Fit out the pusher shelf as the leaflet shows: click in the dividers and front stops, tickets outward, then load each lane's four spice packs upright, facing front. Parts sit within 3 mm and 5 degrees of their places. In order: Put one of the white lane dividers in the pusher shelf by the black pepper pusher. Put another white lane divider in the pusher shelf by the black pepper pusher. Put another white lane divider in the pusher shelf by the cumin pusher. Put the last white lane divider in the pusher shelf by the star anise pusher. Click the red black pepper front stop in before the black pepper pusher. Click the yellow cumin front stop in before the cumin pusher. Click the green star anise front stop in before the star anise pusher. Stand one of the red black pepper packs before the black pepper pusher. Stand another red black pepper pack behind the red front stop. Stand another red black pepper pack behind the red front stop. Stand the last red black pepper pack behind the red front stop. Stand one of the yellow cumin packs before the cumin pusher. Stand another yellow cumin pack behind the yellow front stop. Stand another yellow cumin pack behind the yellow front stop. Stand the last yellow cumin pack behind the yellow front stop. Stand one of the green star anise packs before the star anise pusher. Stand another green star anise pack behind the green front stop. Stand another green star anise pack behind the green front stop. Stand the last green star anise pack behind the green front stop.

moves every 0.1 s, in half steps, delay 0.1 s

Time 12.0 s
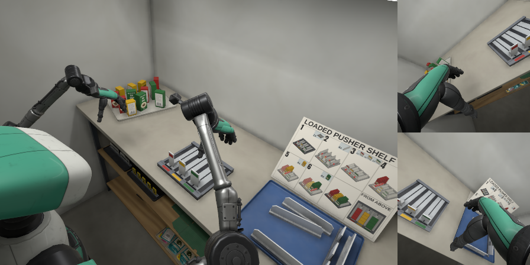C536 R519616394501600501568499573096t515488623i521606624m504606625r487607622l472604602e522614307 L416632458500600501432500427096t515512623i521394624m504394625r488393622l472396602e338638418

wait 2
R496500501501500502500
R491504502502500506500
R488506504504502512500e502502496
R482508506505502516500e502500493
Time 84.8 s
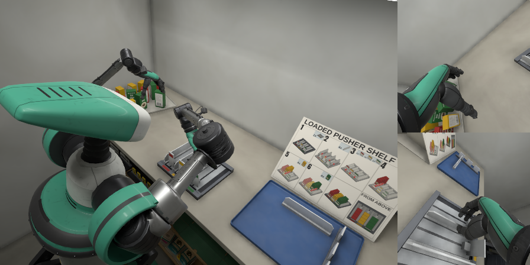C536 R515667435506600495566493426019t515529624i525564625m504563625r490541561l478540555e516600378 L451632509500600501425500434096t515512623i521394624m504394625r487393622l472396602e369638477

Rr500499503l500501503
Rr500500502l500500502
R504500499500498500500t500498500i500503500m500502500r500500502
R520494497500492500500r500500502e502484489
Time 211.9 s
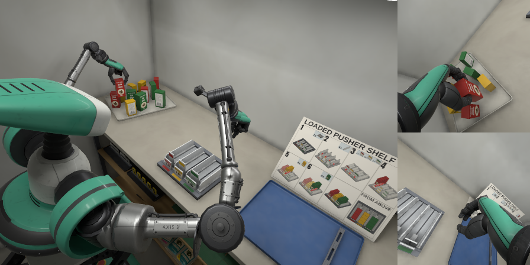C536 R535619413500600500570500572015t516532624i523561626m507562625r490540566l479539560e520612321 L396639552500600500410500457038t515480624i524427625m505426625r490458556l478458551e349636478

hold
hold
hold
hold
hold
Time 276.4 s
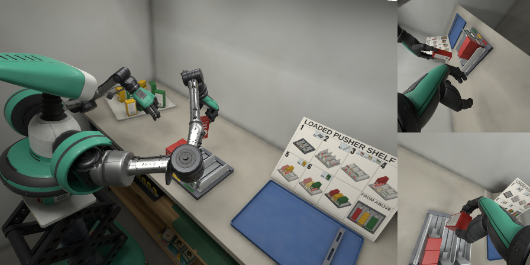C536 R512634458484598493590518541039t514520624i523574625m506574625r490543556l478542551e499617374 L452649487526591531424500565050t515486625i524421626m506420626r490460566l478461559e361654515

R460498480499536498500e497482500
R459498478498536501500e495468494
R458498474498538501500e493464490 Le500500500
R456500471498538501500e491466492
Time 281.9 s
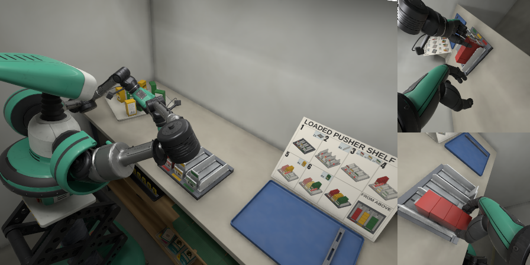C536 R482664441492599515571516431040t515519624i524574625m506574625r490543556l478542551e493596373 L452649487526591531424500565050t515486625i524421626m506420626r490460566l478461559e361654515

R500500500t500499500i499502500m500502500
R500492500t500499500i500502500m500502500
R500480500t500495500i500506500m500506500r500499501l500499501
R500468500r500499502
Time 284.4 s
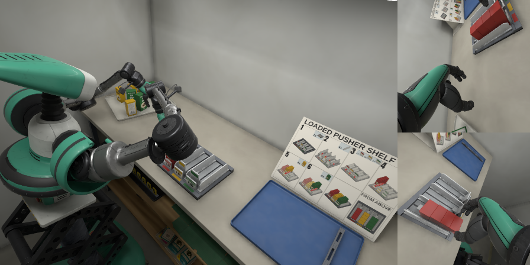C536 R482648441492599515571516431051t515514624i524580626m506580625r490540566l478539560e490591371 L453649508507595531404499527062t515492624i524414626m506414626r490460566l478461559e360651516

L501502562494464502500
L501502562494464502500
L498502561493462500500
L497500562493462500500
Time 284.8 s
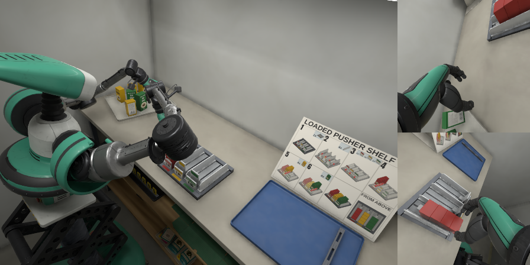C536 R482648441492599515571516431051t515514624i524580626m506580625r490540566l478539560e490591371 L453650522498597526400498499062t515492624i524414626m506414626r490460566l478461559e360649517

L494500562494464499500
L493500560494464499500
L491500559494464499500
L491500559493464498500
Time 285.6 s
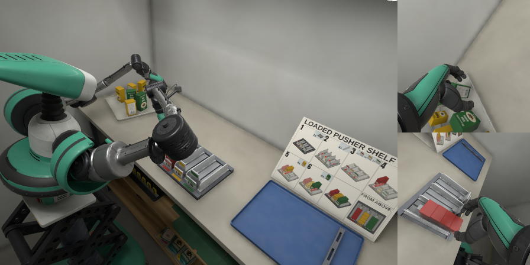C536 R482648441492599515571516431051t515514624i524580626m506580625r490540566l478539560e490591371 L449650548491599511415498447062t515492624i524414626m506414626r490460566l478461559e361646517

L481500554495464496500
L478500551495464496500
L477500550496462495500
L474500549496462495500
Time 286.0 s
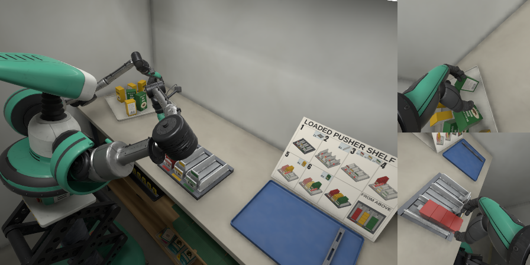C536 R482648441492599515571516431051t515514624i524580626m506580625r490540566l478539560e490591371 L444651559492600504433497426062t515492624i524414626m506414626r490460566l478461559e361645518

L473500548496464495500
L472502546496464495500
L471502544498464494500
L470502543498464494500
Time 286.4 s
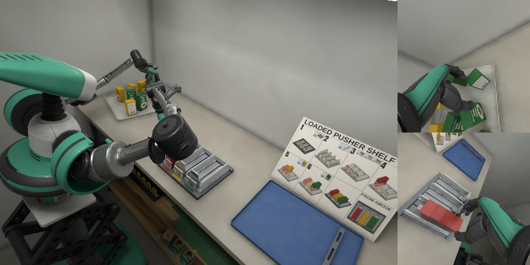C536 R482648441492599515571516431051t515514624i524580626m506580625r490540566l478539560e490591371 L438651569495600499456497410062t515492624i524414626m506414626r490460566l478461559e361644518

L468500541497464492500
L467500540497464492500e489492506
L464500539500464493500
L464502535501464494500
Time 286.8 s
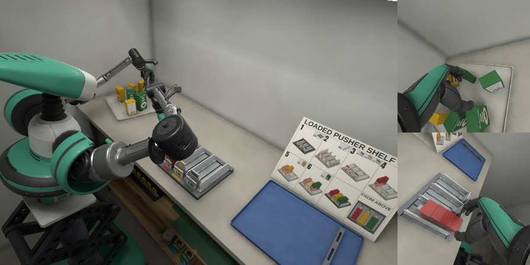C536 R482649441492599515571516431051t515514624i524580626m506580625r490540566l478539560e490591371 L431651578502600496482497402062t515492624i524414626m506414626r490460566l478461559e360642519

L464502532500464493500
L463502530500464493500
L463502530500464493500
L464504529501464494500
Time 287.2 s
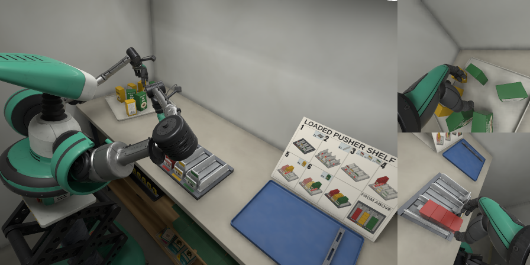C536 R482648441492599515571516431051t515514624i524580626m506580625r490540566l478539560e490591371 L424652585509600497509497400062t515492624i524414626m506414626r490460566l478461559e358642519

L463506528501464494500
L462504526502462493500
L462504523502462493500
L463504520502464493500
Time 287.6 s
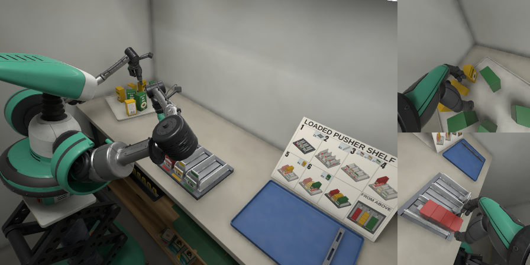C536 R482648441492599515571516431051t515514624i524580626m506580625r490540566l478539560e490591371 L416653591514599501536496407062t515492624i524414626m506414626r490460566l478461559e357642520

L463504520505464494500
L463504520505464494500
L462504519504464495500
L466504515504468495500
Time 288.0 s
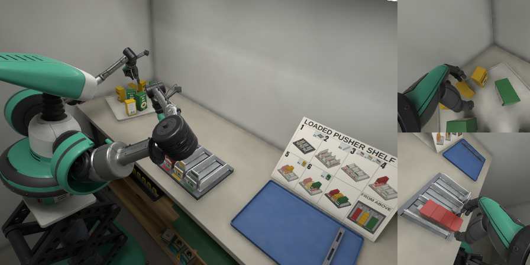C536 R482648441492599515571516431051t515514624i524580626m506580625r490540566l478539560e490591371 L408654596518598509560496420062t515492624i524414626m506414626r490460566l478461559e356643520

L472506513504472495500
L480508510503478498500
L486508508502486499500
L491506504500492500500
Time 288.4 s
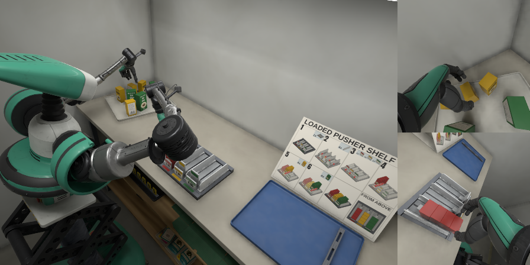C536 R482648441492599515571516431051t515514624i524580626m506580625r490540566l478539560e490591371 L402655598519597515574496432062t515492624i524414626m506414626r490460566l478461559e356643520

L494504502500494500500
hold
hold
L500500500
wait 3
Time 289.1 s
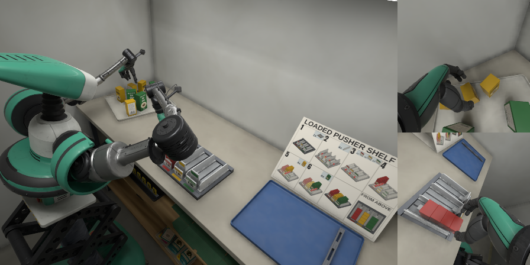C536 R482648441492599515571516431051t515514624i524580626m506580625r490540566l478539560e490591371 L401656599519597515576496435062t515492624i524414626m506414626r490460566l478461559e356643520

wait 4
L498506497503496500500e490500500
L494516495503494500500e487508500
L492528496500496500500
L496534498
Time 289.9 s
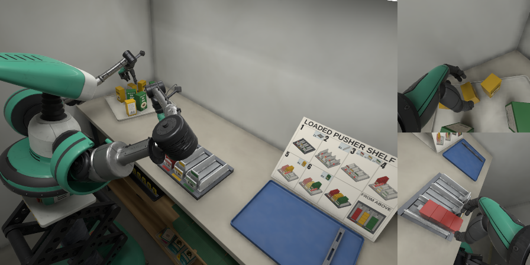C536 R482648441492599515571516431051t515514624i524580626m506580625r490540566l478539560e490591371 L400659599518597517578497437062t515492624i524414626m506414626r490460566l478461559e354644520

R500498500 L500530500
L500522500
L500512500
L500506500
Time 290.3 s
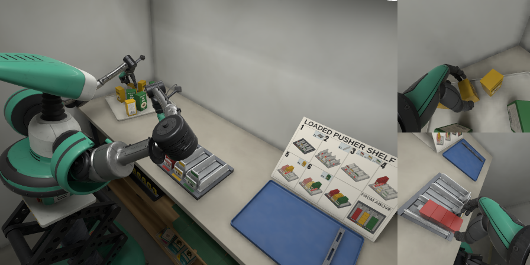C536 R482648441492599515571516431051t515514624i524580626m506580625r490540566l478539560e490591371 L400665599518597517578496437062t515492624i524414626m506414626r490460566l478461559e353647519

hold
hold
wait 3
Lt500494500i500505500m500505500
hold
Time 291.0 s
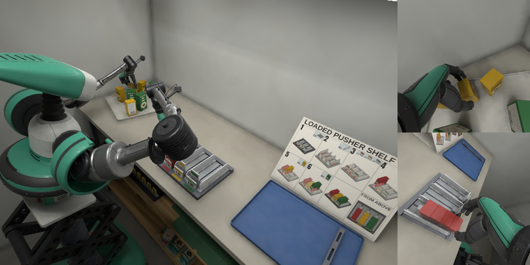C536 R482648441492599515571516431051t515514624i524580626m506580625r490540566l478539560e490591371 L400666599518597517578496437062t515492624i524414626m506414626r490460566l478461559e353648519

Lm500505500
Lt500496500i500505500m500506500
Lt500496500i500505500
Li500505500m500501500
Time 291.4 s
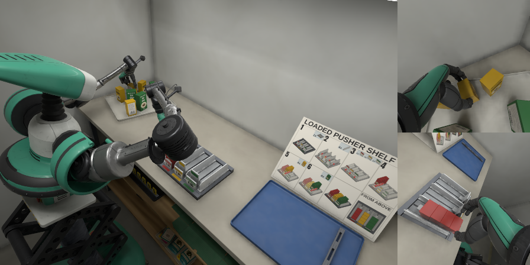C536 R482648441492599515571516431051t515514624i524580626m506580625r490540566l478539560e490591371 L400665599518597517578496437050t515486625i524420626m506421626r490460566l478461559e353648519

Lt500499500i500501500m500502499
Lt501484498i499507499m500509498r500500499l501500499
Lt503468492i498515497m500517495r500500497l501500497
Lt504457486i498521495m499521493
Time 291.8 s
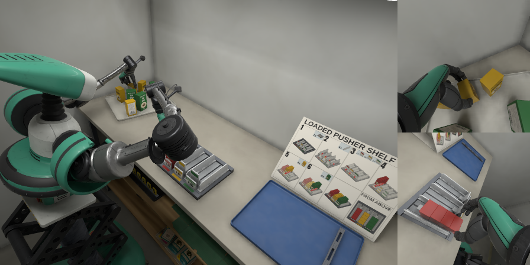C536 R482648441492599515571516431051t515514624i524580626m506580625r490540566l478539560e490591371 L400666599518597517578496437047t515485625i524422625m506422625r490460565l479461559e353648519

Lr500500497
Lt504458485i498523494m499523492r500500497l501499497
hold
Lr500500497
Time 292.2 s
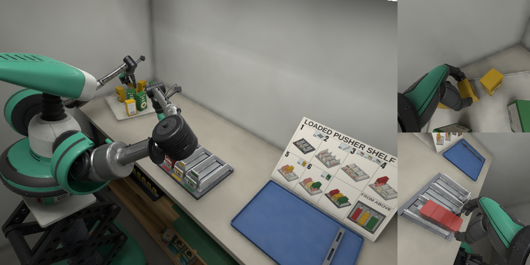C536 R482648441492599515571516431051t515514624i524580626m506580625r490540566l478539560e490591371 L400666599518597517578496437045t515483624i524423625m506423625r490460561l479461555e353648519

L499494498t503459485r500499497l500500498
L499486498
L500466500
L500440500i498523495r500499498l500499498
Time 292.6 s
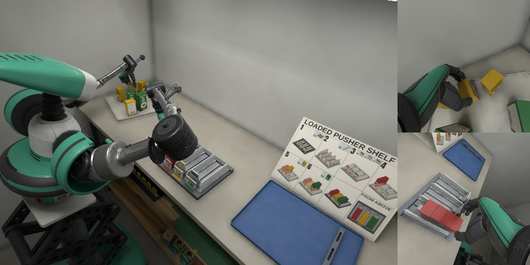C536 R482648441492599515571516431051t515514624i524580626m506580625r490540566l478539560e490591371 L400664599518597517578496437044t515483624i524423625m506423625r490459558l479460553e353647519

L500422500
L500416500
L500420500r499499499l500499499
L500426500
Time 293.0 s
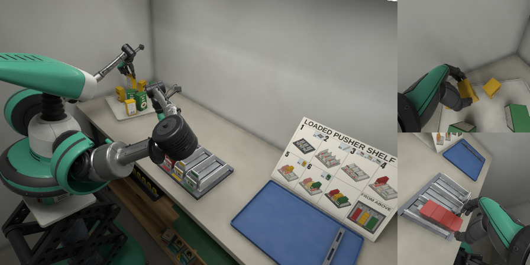C536 R482648441492599515571516431051t515514624i524580626m506580625r490540566l478539560e490591371 L400647599518597517578496437044t515483624i524423625m506423625r490458557l479459551e357640520

L502440499
L500454500
L500468500
L500480500
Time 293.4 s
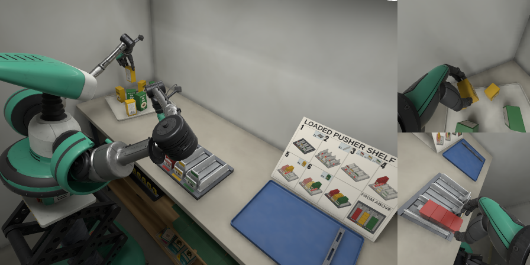C536 R482648441492599515571516431051t515514624i524580626m506580625r490540566l478539560e490591371 L400635599518597516578496437044t515483624i524423625m506423625r490458556l478458551e360631520

L500488500
hold
hold
hold
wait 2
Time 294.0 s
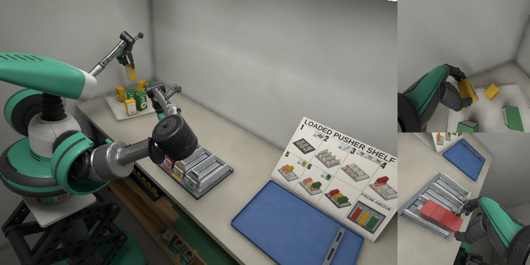C536 R482648441492599515571516431051t515514624i524580626m506580625r490540566l478539560e490591371 L400633599518597516578496437044t515483624i524423625m506423625r490458556l478458551e361629520

B497498496
B490494484
B479488468
B469482453
L499486486 B461477442
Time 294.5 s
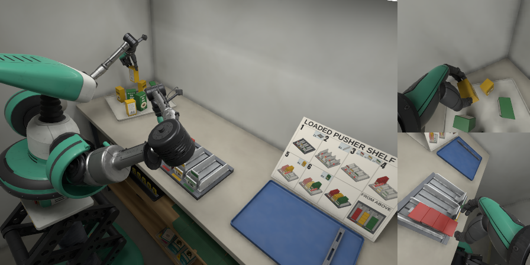C536 R483649432493599514567515428051t515514624i524580626m506580625r490540566l478539560e487591360 L409635594519597515575496433044t515483624i524423625m506423625r490458556l478458551e366629515

B456475435
B454475432
B456477435
B462479442
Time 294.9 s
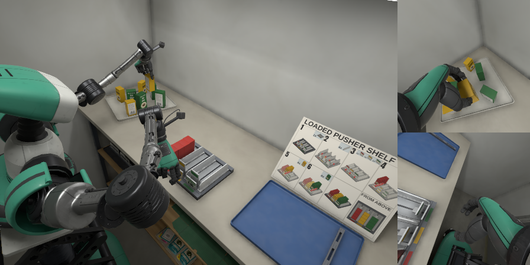C536 R482648388495599516553516417051t515514624i524580626m506580625r490540566l478539560e473591319 L440633561521597512561496421044t515483624i524423625m506423625r490458556l478458551e383629494

B470483454
B480488469
B490494485
hold
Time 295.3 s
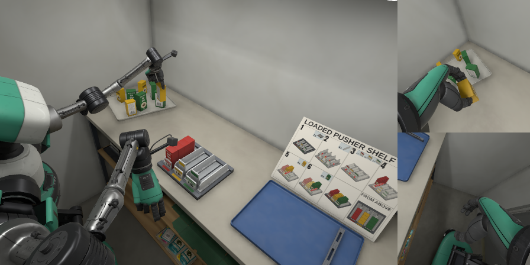C536 R475648358498598517541517410051t515514624i524580626m506580625r490540566l478539560e457591291 L458632535523597509549497413044t515483624i524423625m506423625r490458556l478458551e393629477

R502500509
hold
hold
hold
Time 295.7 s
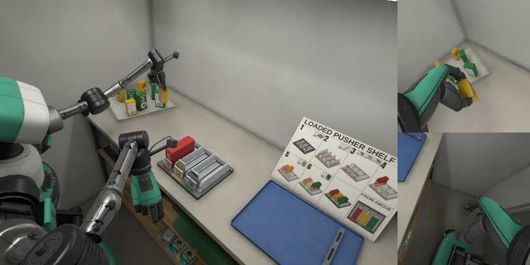C536 R475648358498599516540516410051t515514624i524580626m506580625r490540566l478539560e456591290 L459634535523597508548496413044t515483624i524423625m506423625r490458556l478458551e393629477

hold
hold
L512500493500510500500
L525498484500520500500
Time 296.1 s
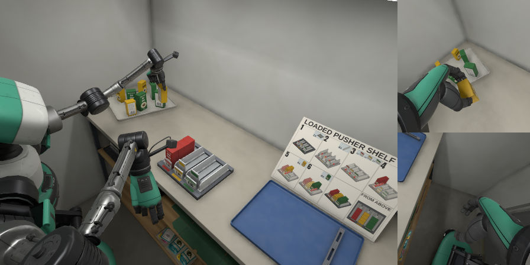C536 R475648357498599517540516410051t515514624i524580626m506580625r490540566l478539560e456591290 L459633534523597508548496413044t515483624i524423625m506423625r490458556l478458551e393629476

L537498472500528500500
L542498466500534500500
L546500461500538500500
L546500461499538498500
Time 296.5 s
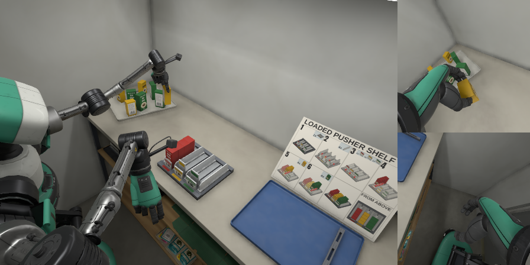C536 R475648357498599517540516410051t515514624i524580626m506580625r490540566l478539560e456591290 L466633529524597504530496405044t515483624i524423625m506423625r490458556l478458551e394630476

L543498458499538498500
L542498456500536500500
L541500454500536500500
L538500451499538498500
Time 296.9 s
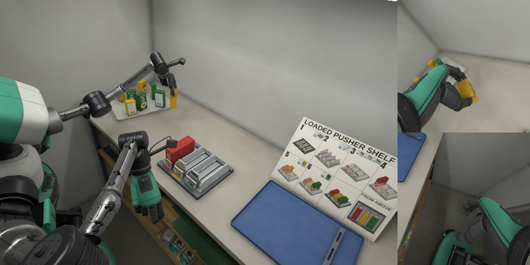C536 R475648358498599517540516410051t515514624i524580626m506580625r490540566l478539560e456591290 L476633520524597497502496400044t515483624i524423625m506423625r490458556l478458551e396632474

L537500450499538498500
L536498448500538500500
L535498446500538500500
L532498446499536498500
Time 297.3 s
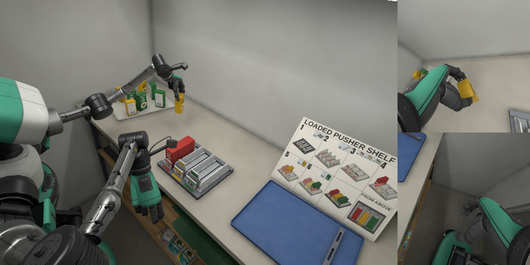C536 R475648358498599517540516410051t515514624i524580626m506580625r490540566l478539560e456591290 L484634509522597490474496404044t515483624i524423625m506423625r490458556l478458551e398633472

L530500443499536498500e506502495
L527500442500538500500
L524498442500538500500t502459485m500522493r500499499
L523498440499536498500
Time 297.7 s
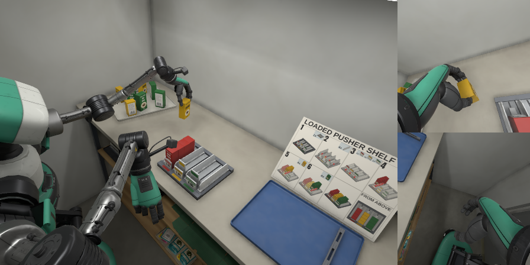C536 R475648358498599517540516410051t515514624i524580626m506580625r490540566l478539560e456591290 L491634497518597484448496415044t515483624i524423625m506423625r490458556l478458551e400634470

L520498440499536498500
L517500440498538501500
L513498438498538501500
L512498436499536498500t506458485
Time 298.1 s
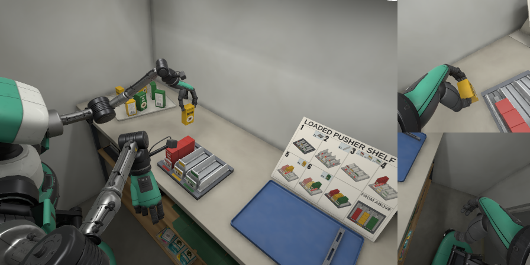C536 R475648358498599517540516410051t515514624i524580626m506580625r490540566l478539560e456591290 L496634484513597480426495432044t512483624i524424625m507423625r490457556l478458551e402635468

L511498437499536498500
L508500437500538500500
L506498438500538500500
L503500438500538500500t507458485
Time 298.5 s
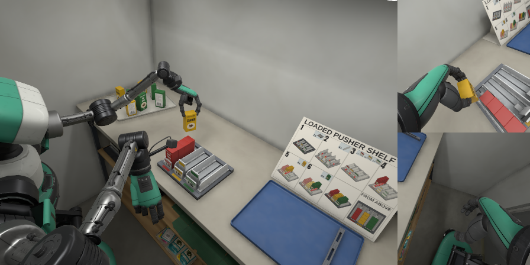C536 R475648358498599517540516410051t515514624i524580626m506580625r490540566l478539560e456591290 L498634470507597477410496456044t512483624i524424625m507423625r490457556l478458550e405636465

L499498438500536500500
L496498438498536501500
L495498439498538501500
L493500440499538498500e507500492
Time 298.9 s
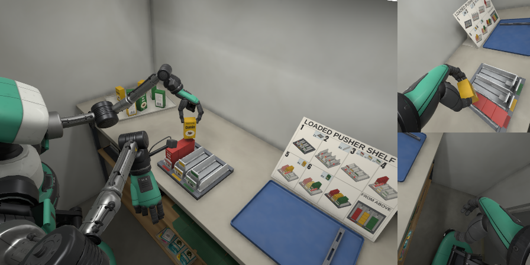C536 R475648358498599517540516410051t515514624i524580626m506580625r490540566l478539560e456591290 L498634456499597476402495482044t514483624i524424625m507423625r490457556l478458550e407637462

L491500442499538498500e502494499
L488498444498536501500e502490499
L484498445498536501500e501488502
L482500446500538500500e502492499
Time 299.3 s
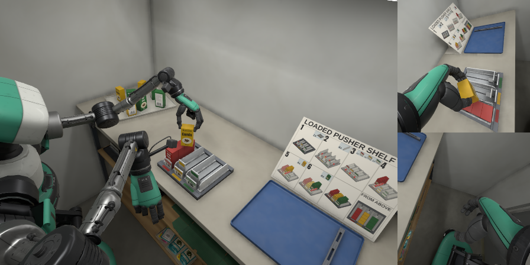C536 R475648358498599517540516410051t515514624i524580626m506580625r490540566l478539560e456591290 L496634443493597477401495511044t514483624i524424625m507423625r490457556l478458550e408636461

L482498449500538500500t507458485e504492495
L481498447498536501500e503488498
L480498450498536501500e500486500
L478500454500536500500e502488499
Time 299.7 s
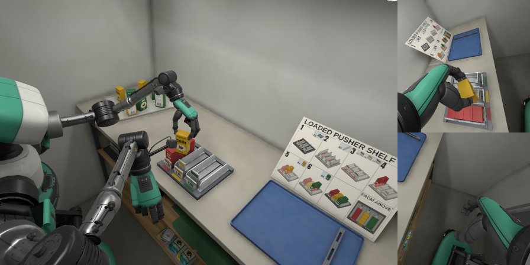C536 R475648358498599517540516410051t515514624i524580626m506580625r490540566l478539560e456591290 L492634432486597480408495538044t516483624i524424625m506424625r490457556l478458550e409634460

L477506460500534500500e502496496
L478514464498530501500e499504498
L482534469498526501500e494512505
L484552475498522501500e492526506
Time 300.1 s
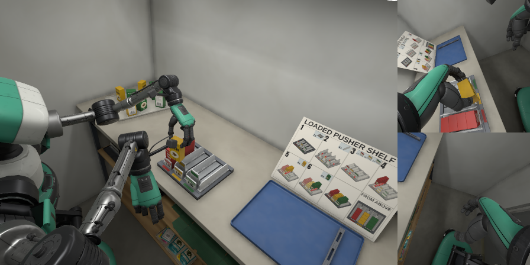C536 R475648358498599517540516410051t515514624i524580626m506580625r490540566l478539560e456591290 L487636423482597485420494560044t517483624i524424625m506424625r490457556l478458550e409633460

L486552481500518500500
L490542487500512500500
L494526492499508498500
L496514495t503457484
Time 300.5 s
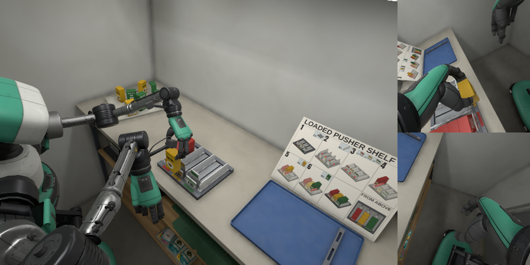C536 R475648358498599517540516410051t515514624i524580626m506580625r490540566l478539560e456591290 L485646418479597487429494571044t517483624i524424625m506424625r490457556l478458550e408638460

L497506500
hold
L500500500
hold
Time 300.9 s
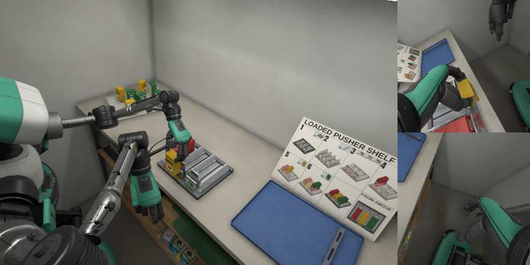C536 R475648358498599517540516410051t515514624i524580626m506580625r490540566l478539560e456591290 L484648418480597487431495572044t516483624i524424625m506424625r490457556l478458550e407640461

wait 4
L497500500
Lt503458485
hold
hold
L511500512502502503500
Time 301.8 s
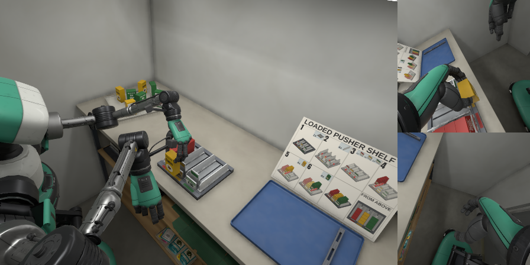C536 R475648358498599517540516410051t515514624i524580626m506580625r490540566l478539560e456591290 L484649418480597487430495572044t515483624i524424625m506424625r490457556l478458550e407640461

L524502525506504505500
L528504527508502501500
L528504527508500497500
L526504528507500492500
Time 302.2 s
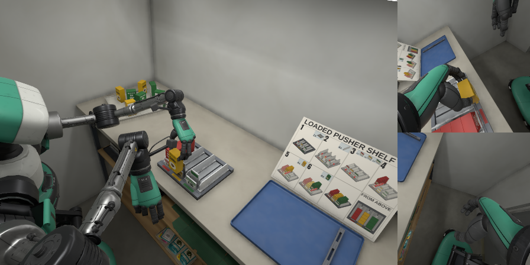C536 R475648358498599517540516410051t515514624i524580626m506580625r490540566l478539560e456591290 L488649422478597491432491573044t515483624i524424625m506424625r490457556l478458550e410636458

L526504528508500491500
L527504530508500491500
L526504525507500492500
L516514515505500494500
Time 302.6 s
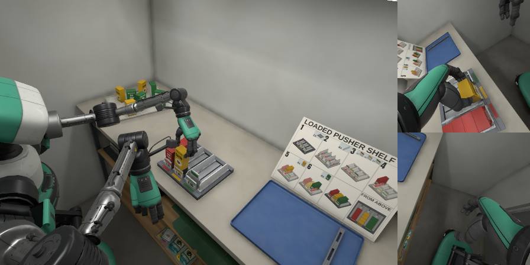C536 R475648357498599517540516410051t515514624i524580626m506580625r490540566l478539560e456591290 L494650428482598496431491572044t516483624i524424625m507424626r490457556l478458550e411633456

L506522505504500495500
L500530500
L497534500
L497534500
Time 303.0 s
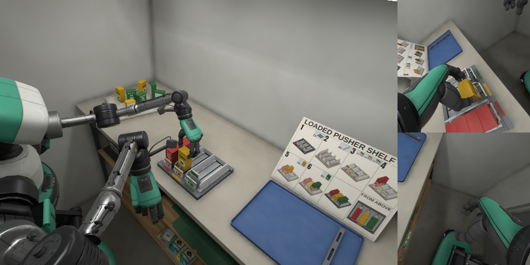C536 R475648357498599517540516410051t515514624i524580626m506580625r490540566l478539560e456591290 L496655430485599498431491572044t516483624i524424625m507424626r490457556l478458550e411635456

L499532498500500500500
L498526497498500501500
L498522497498500504500
L498516497496500505500
